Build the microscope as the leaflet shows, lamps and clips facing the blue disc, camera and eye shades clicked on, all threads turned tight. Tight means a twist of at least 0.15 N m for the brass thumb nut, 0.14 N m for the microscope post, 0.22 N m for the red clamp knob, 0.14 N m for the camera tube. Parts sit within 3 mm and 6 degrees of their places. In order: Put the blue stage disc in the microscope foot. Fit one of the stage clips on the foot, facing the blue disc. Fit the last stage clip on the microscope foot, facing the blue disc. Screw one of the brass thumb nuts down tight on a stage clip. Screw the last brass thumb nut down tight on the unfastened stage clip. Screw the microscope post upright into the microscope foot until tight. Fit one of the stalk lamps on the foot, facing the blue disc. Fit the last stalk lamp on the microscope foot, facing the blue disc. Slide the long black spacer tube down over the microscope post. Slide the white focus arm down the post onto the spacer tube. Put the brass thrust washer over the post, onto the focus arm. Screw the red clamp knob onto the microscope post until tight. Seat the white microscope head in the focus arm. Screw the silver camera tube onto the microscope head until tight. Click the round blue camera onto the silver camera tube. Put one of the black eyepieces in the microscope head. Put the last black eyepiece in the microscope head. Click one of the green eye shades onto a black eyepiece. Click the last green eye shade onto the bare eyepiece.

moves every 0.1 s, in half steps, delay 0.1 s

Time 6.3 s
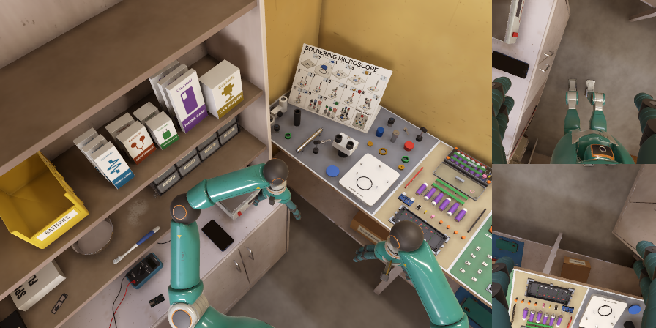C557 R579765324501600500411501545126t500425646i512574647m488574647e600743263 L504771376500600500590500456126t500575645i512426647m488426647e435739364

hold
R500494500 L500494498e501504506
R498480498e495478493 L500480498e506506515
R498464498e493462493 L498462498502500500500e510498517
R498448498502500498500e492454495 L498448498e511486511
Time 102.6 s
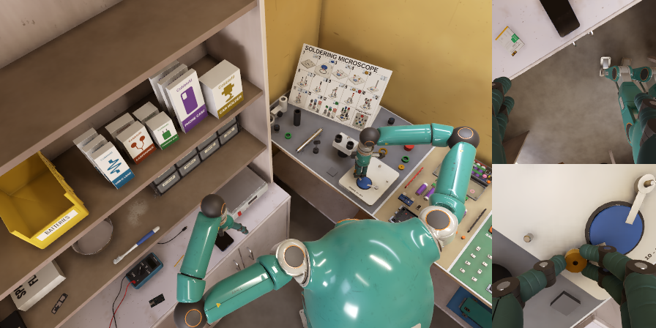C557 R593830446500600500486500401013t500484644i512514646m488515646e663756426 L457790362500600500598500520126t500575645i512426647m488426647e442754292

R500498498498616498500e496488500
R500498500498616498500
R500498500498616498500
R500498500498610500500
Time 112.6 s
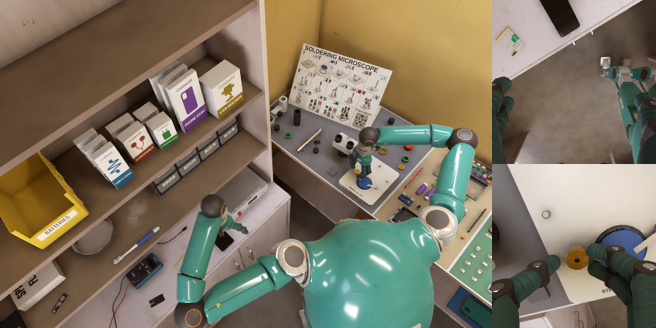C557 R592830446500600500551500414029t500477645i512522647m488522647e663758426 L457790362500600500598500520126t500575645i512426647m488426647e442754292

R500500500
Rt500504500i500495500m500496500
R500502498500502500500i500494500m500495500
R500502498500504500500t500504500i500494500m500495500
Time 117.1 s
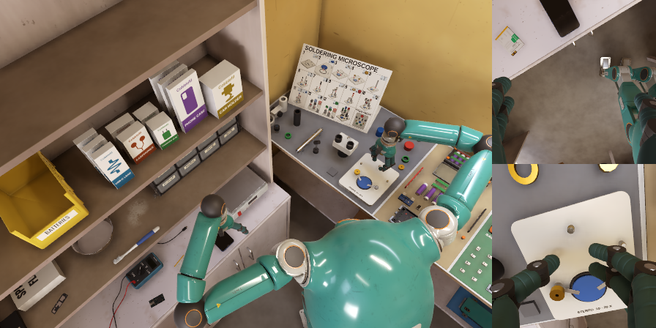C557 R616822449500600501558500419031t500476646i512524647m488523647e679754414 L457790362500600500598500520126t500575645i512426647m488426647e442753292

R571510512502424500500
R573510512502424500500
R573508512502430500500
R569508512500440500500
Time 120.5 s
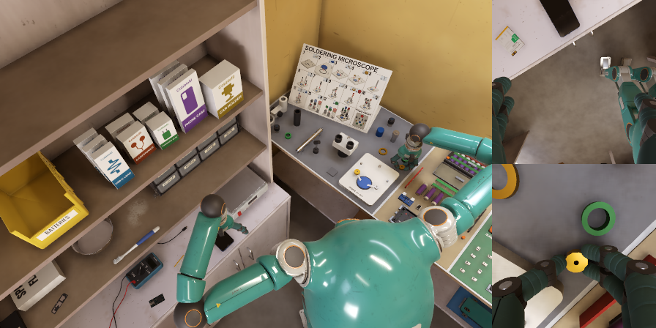C557 R642836453500600500600500491015t500484645i512516646m488516647e691756401 L457790362500600500598500520126t500575645i512426647m488426647e442753292

R500496500
R500480500
R498464498
R485456490500494500500
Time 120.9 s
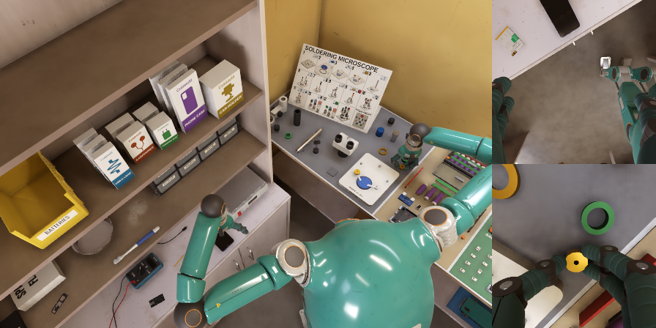C557 R642835453500600500600500491015t500484646i512516647m488517647e691756401 L457790362500600500598500520126t500575645i512426647m488426647e442753292

R470452479500484500500e496480496
R454456463500468500500e496482500
R441464449500450500500e493490505
R432472444500438500500e486490515
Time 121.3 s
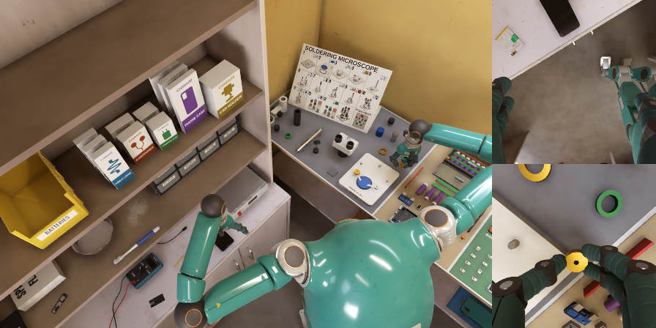C557 R636825448500600501600500503015t500484646i512516647m488517647e691752400 L457790362500600500598500520126t500575645i512426647m488426647e442754292

R428478442500434500500
R426484438500434500500
R426490440498438502500
R437498449498452502500
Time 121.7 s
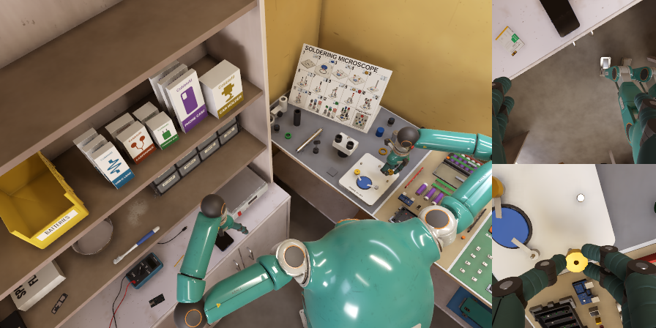C557 R621820435501600501587499549015t500484646i512516647m488517647e687751404 L457790362500600500598500520126t500575645i512426647m488426647e442754292

R454510461500468500500
R474522477500484500500
R489528491
R498520498
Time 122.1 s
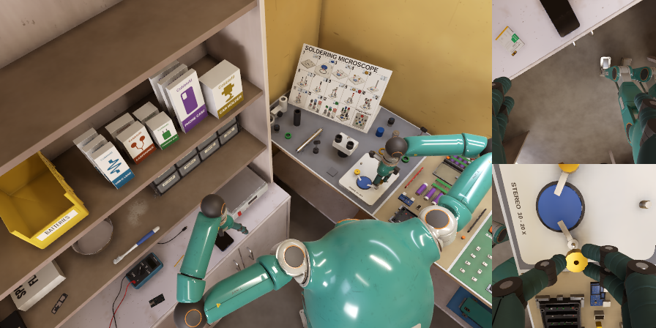C557 R610822427500600501571499570015t500484646i512516647m488517647e682753411 L457790362500600500598500520126t500575645i512426647m488426647e442754292

R500508500
hold
hold
R500500502
R498502504
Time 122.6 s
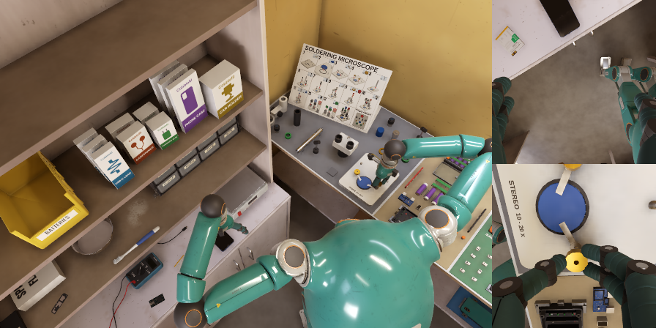C557 R610825427500600501571499570015t500484646i512516647m488517647e682754411 L457790362500600500598500520126t500575645i512426647m488426647e442754292

R498504504
R498508502
R500510500
R500510500
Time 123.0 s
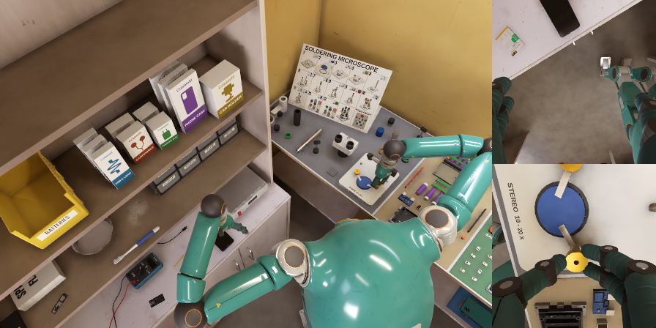C557 R609826427500600501571500570015t500484646i512516647m488517647e681755412 L457790362500600500598500520126t500575645i512426647m488426647e442754292

R500508500
R500508500
R500510500
R500510500
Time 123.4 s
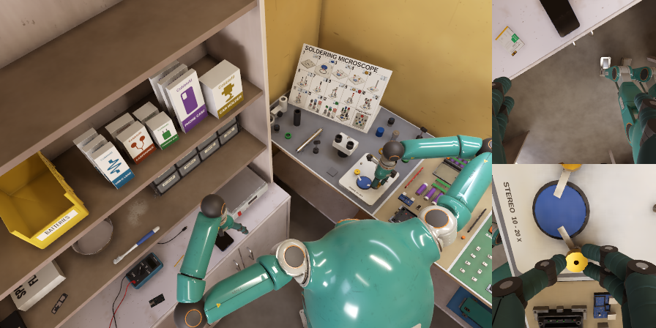C557 R609828427500600501571499570015t500484646i512516647m488517647e681756412 L457790362500600500598500520126t500575645i512426647m488426647e442754292

R500508500
R500508500
R500508500
Rt500513495m500489496
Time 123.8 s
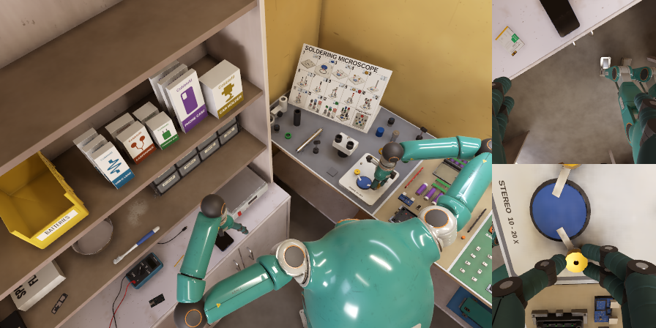C557 R609830427500600501571499570015t500484646i512516646m488517647e681757413 L457790362500600500598500520126t500575645i512426647m488426647e442754292

Rt500514494i500490497m500488496
Rt500516493i500489496m500487495
Rt500517493m500486495
R500504500500504500500t500524488i500483493m500480492
R500504500500508500500t500527485i500480491m500477490
R500504500498518500500
